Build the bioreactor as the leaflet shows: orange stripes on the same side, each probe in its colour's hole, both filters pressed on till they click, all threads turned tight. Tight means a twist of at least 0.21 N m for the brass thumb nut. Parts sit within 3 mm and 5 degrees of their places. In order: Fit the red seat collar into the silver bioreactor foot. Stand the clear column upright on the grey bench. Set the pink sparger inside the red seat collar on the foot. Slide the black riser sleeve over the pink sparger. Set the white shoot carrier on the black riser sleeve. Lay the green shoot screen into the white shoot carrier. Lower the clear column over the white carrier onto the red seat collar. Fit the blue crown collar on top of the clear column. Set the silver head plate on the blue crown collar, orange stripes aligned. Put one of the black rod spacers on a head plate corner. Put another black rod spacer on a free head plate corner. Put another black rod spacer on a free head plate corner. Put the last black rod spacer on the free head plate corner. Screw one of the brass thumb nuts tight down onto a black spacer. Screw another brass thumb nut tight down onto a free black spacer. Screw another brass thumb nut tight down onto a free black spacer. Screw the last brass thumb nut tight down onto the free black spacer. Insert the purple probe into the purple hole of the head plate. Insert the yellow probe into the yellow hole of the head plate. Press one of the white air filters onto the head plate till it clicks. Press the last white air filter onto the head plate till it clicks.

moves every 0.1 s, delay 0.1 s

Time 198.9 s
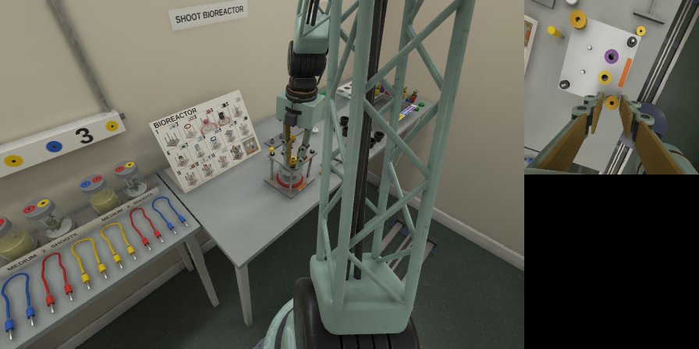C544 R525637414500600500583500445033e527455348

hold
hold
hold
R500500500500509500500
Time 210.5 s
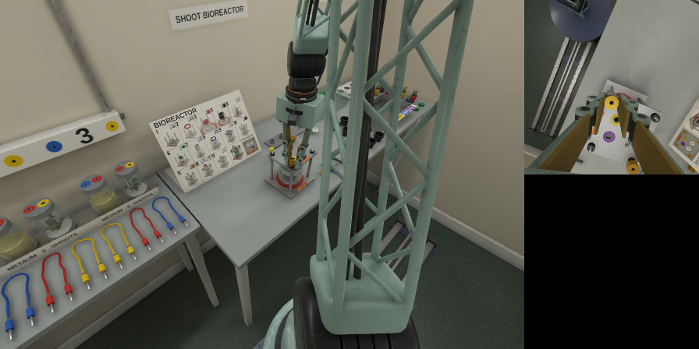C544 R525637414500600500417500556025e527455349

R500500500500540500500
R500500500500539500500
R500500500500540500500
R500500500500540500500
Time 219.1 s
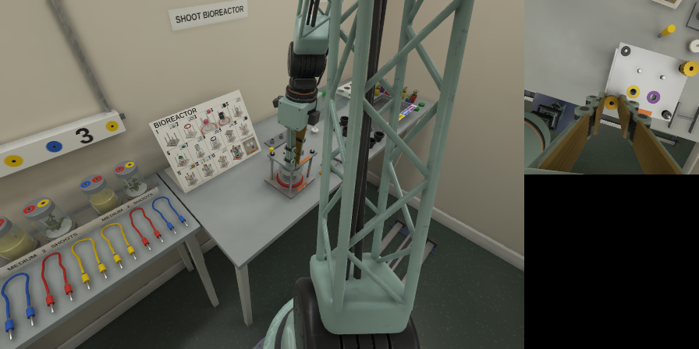C544 R525637414500600500560500580027e527455349

hold
hold
R500498500
R500489500
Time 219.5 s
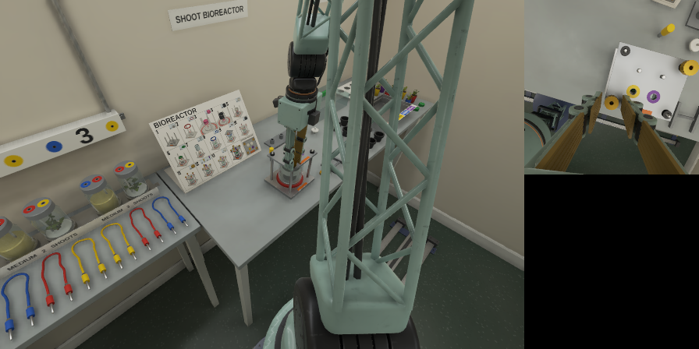C544 R525637414500600500561500579040e527455349

R502480501500497500500
R508477506500490500500
R516481512500481500503
R523488518500473500500
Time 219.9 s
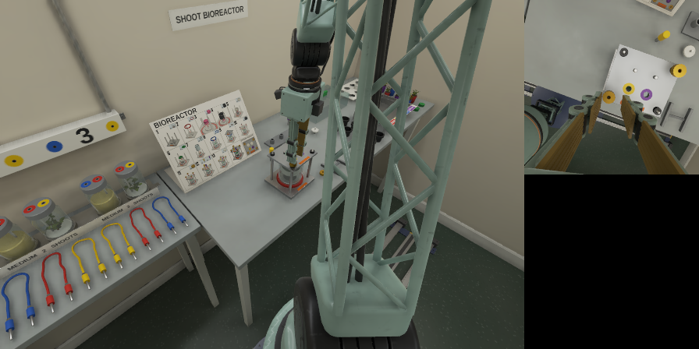C544 R528629416500600500552500585040e528452343

R527493521500467499504
R529498522500465499500
R529502522500465499500
R529505522500465499500
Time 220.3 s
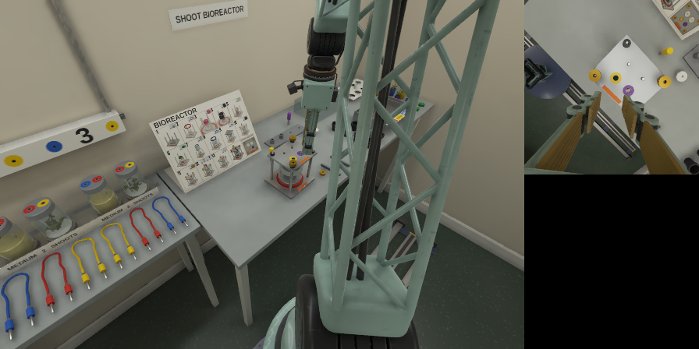C544 R539627425499600500506500600044e533454346

R529508522501465499500
R529511521501465499500
R529513521501465499500
R529518523501465499500
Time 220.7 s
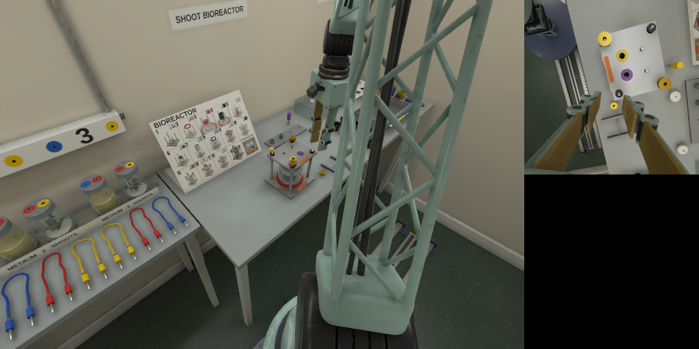C544 R551630434499600499455500589044e540458355

R528523521501467499500
R524531518502471499500
R518538514502478498500
R510546507502488498503
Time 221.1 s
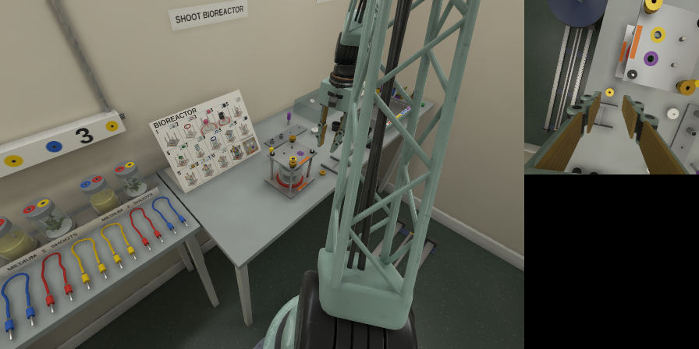C544 R562641443498600499420500559044e547466366

R503550502
R500547499
R499541499
R498529500
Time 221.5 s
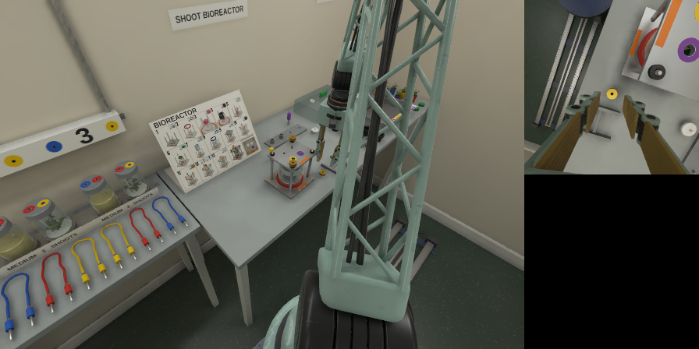C544 R564661444500600499416500554047e551477380

R499519500
R499508499
R500503500
R500500500500500500500
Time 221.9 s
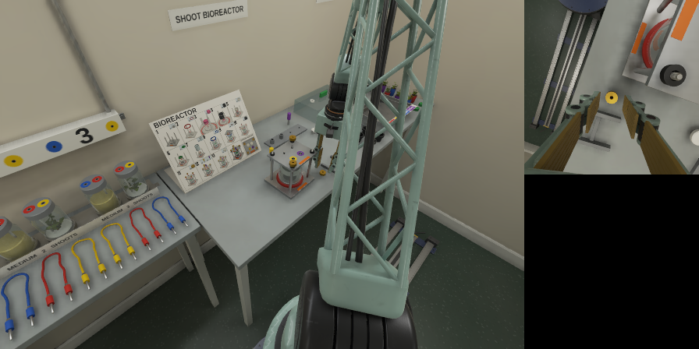C544 R564669444500600500416500554047e552482385

R500500500
R500502500
R500507499
R500514500
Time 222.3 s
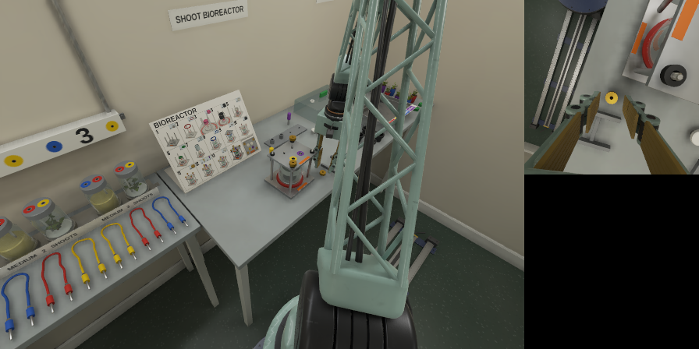C544 R564669444500600500416500554047e552482386

R500516500
R500514500
R500511500
R500508500
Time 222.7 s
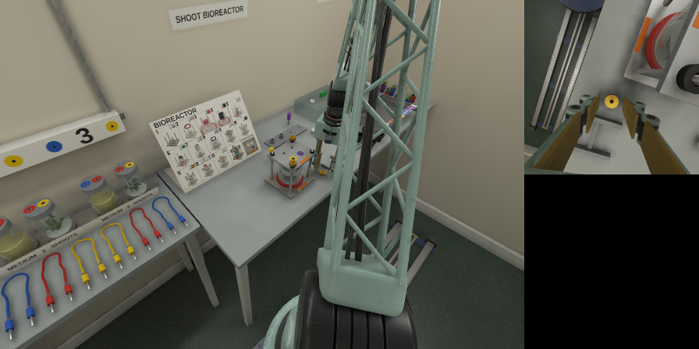C544 R564676444500600500416500554047e553486390

R500504500
hold
hold
R500500500500500500475
hold
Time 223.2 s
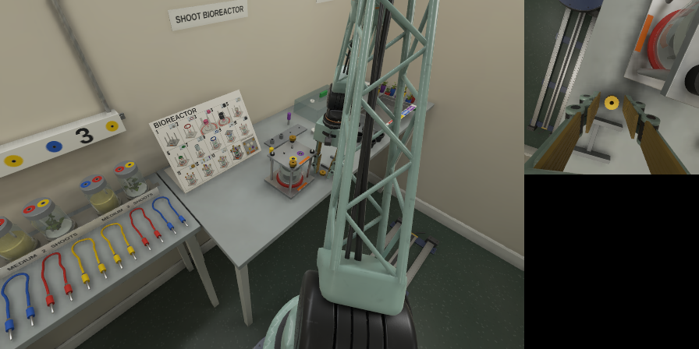C544 R564677444500600500416500554047e553488391

hold
hold
hold
hold
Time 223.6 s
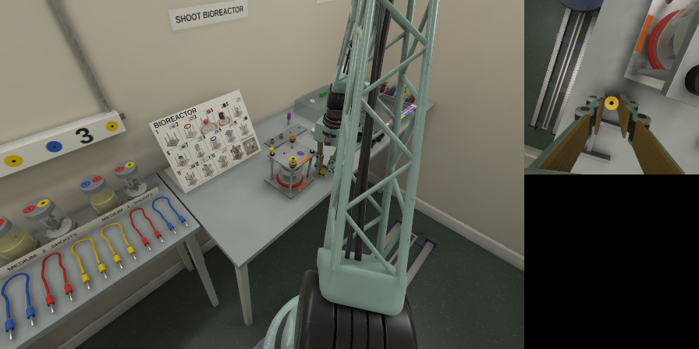C544 R564677444500600500416500554025e553488391

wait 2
R500489500
R500475500
R500458500
R500449500
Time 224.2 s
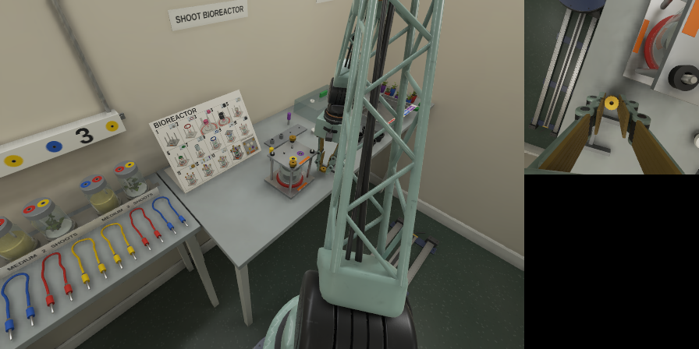C544 R564670444500600500416500554025e552484388

R500445500
R499447500499498500500
R497456499499489500500
R496465498499478500500
